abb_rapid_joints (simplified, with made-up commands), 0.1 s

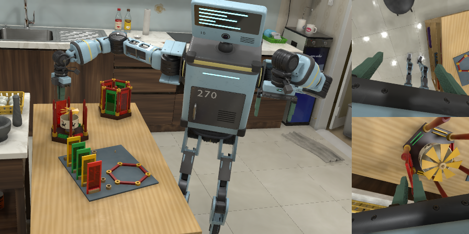R joints 96 119 -95 74 -79 75 -12, 98 -794 192, 1 0 -100, 57 82 0, 12. L joints 125 29 -76 71 -83 115 -134, 549 212 460, 0 0 -100, 0 -100 0, 110. Torso joints 464. Base. Camera 1977 6 1025, -91 -9 -41, -15 98 11
T_ROB_R: MoveAbsJ [95.6,118.9,-95.3,74.5,-78.6,75.0,-11.7], v10, fine, tool0;
T_ROB_R: g_MoveTo 11.9;
T_ROB_L: MoveAbsJ [125.1,29.1,-75.8,71.3,-83.0,115.1,-134.4], v10, fine, tool0;
T_ROB_L: g_MoveTo 110.0;
Set_torso [464.2];
Set_base [0.0,0.0,0.0];

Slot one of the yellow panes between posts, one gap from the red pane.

T_ROB_R: MoveAbsJ [93.4,119.2,-90.7,77.9,-79.2,77.3,-7.5], v200, fine, tool0;
T_ROB_L: MoveAbsJ [125.1,29.1,-75.8,71.2,-83.1,115.1,-134.5], v10, fine, tool0;
Set_base [-0.3,0.1,0.0];
